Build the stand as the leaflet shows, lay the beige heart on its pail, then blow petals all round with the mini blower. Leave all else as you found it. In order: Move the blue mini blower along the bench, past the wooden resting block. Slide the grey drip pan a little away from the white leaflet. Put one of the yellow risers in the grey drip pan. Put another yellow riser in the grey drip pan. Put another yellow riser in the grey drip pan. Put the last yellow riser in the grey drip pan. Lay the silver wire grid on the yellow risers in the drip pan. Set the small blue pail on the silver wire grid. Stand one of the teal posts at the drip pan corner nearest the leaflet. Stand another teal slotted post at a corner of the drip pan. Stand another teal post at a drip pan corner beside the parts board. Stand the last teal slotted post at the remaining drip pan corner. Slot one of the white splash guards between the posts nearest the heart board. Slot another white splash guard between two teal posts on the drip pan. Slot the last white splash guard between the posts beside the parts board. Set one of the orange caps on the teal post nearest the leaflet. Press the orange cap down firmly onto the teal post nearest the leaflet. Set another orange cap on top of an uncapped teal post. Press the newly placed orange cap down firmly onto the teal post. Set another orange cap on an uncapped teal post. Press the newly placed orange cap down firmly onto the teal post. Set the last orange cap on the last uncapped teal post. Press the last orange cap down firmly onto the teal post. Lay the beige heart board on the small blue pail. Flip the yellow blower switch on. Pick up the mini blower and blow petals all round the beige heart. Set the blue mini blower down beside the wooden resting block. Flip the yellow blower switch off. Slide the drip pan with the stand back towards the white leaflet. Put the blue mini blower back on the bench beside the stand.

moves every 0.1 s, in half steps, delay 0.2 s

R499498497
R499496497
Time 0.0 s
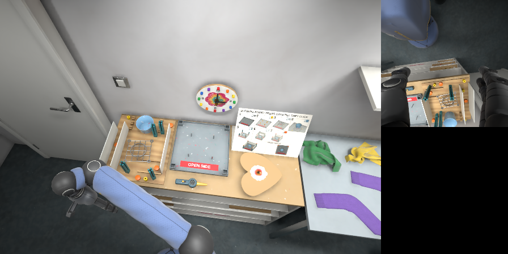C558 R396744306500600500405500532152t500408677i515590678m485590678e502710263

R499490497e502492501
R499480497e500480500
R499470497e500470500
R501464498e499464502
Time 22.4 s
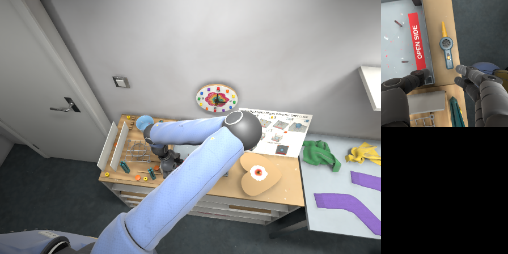C558 R479797359522597495471502404056t500456677i515535678m485535678e535644332

R511524491499492497500t500502500i500499500m500499500e524544480
R501506496t500512498i500494499m500494499
Rt500500501i500504501m500504501
Rm500504501
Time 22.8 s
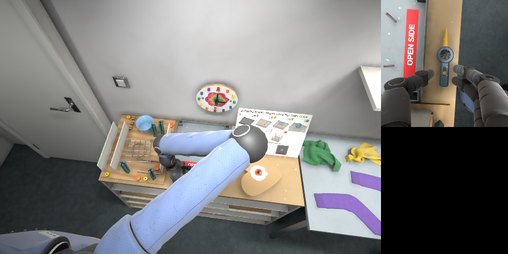C558 R487808354526597497488500401040t500466676i515528677m485528677e541655328

R498496499
hold
Rm500501500
Ri500501500
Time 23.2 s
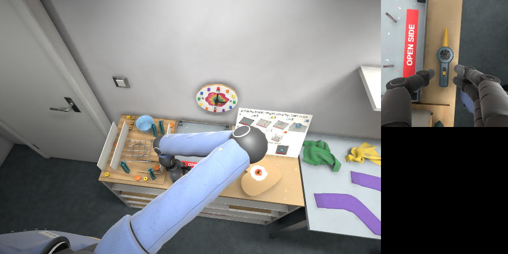C558 R487808354526597497488500401042t500466677i515531678m485532678e541655328

R497498498
R497510498500498500500e514526487
R499528497e522554479
R503540495502498501500e525566474
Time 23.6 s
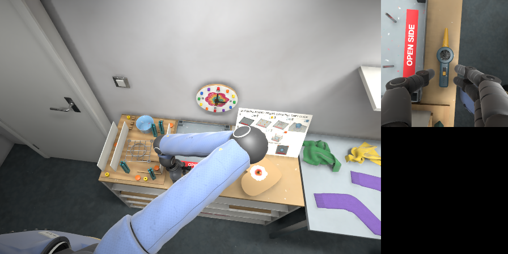C558 R487809354526597497488500401044t500466677i515532678m485532678e541655328

R502544497t500503500i500497500m500497500e520562478
R498542499t500506500i500495500m500495500e517564483
R497536498500500500500i500495500m500495500e515564479
R498518499t500505500i500495500m500495500e513538482
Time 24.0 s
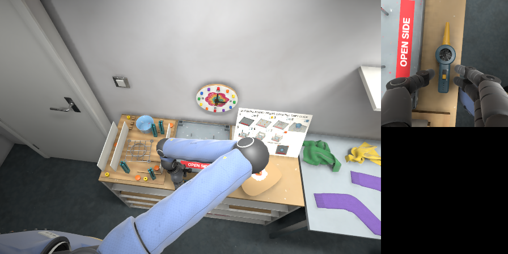C558 R488818353525597497489500401041t500468677i515531678m485531678e545667325

Rt500505500i500495500m500495500
Rt500505500i500495500m500495500
Rt500506500i500495500m500495500
Rt500504499i500497499m500497499
